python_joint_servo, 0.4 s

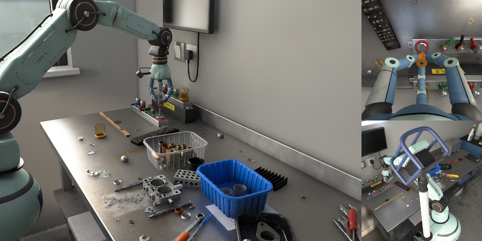R joints -13 33 70 -2 68 -46, 567 134 108, 0 1 -100, 51 86 1, 19, tips 0 -16 147, 15 9 146, -16 9 146. Torso joints 237. Base. Camera -55 -1033 488, 49 80 -34, 85 -52 1
arm.servo_j([-0.230, 0.575, 1.216, -0.036, 1.185, -0.799])
arm.gripper.move(0.019)
arm.move_thumb(0.000, -0.016, 0.147)
arm.move_index(0.015, 0.009, 0.146)
arm.move_middle(-0.016, 0.009, 0.146)
torso.move(0.237)
base.move(0.000, 0.000, 0.000)

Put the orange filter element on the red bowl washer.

arm.servo_j([-0.233, 0.561, 1.254, -0.039, 1.157, -0.793])
arm.gripper.move(0.004)
arm.move_thumb(0.000, -0.011, 0.144)
arm.move_index(0.009, 0.004, 0.143)
arm.move_middle(-0.010, 0.005, 0.143)
